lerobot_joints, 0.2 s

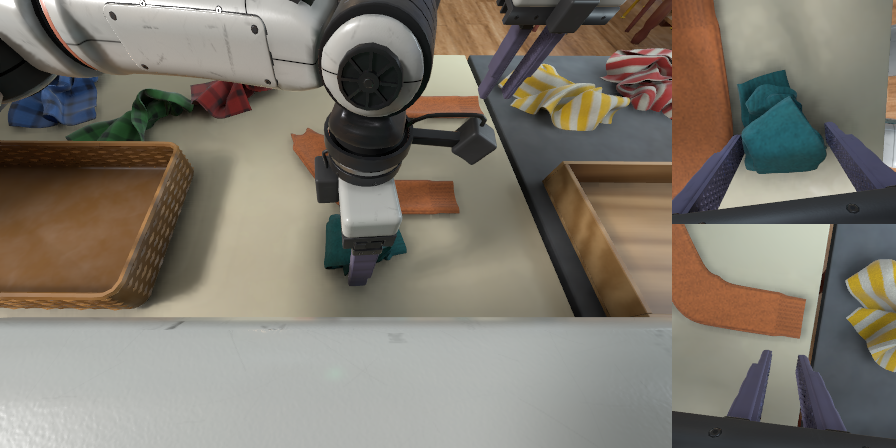R joints 115 43 -109 83 -78 83 -143, 565 -275 866, 17 0 -99, 0 -100 0, 30. L joints 96 9 -87 112 97 -91 17, 305 -25 802, 0 0 -100, -100 -6 0, 97. Torso joints 193. Base. Head 0 60. Camera 137 0 1145, 50 0 -87, 0 -100 0
{"right_j1.pos": 114.9, "right_j2.pos": 43.2, "right_j3.pos": -109.3, "right_j4.pos": 83.0, "right_j5.pos": -78.0, "right_j6.pos": 82.7, "right_j7.pos": -142.7, "right_grip.pos": 23, "left_j1.pos": 96.0, "left_j2.pos": 9.1, "left_j3.pos": -86.9, "left_j4.pos": 112.5, "left_j5.pos": 97.3, "left_j6.pos": -91.5, "left_j7.pos": 17.3, "left_grip.pos": 76, "t1.pos": 192.7, "forward.pos": 0.0, "left.pos": 0.0, "turn_left.pos": 0.0, "pan.pos": 0.0, "tilt.pos": 59.9}

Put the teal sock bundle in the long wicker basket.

{"right_j1.pos": 114.9, "right_j2.pos": 43.2, "right_j3.pos": -109.3, "right_j4.pos": 83.0, "right_j5.pos": -78.0, "right_j6.pos": 82.7, "right_j7.pos": -142.7, "right_grip.pos": 23, "left_j1.pos": 95.4, "left_j2.pos": 9.2, "left_j3.pos": -87.5, "left_j4.pos": 112.6, "left_j5.pos": 96.4, "left_j6.pos": -91.0, "left_j7.pos": 17.2, "left_grip.pos": 74, "t1.pos": 192.7, "forward.pos": -0.1, "left.pos": 0.0, "turn_left.pos": 0.0, "pan.pos": -0.1, "tilt.pos": 59.9}
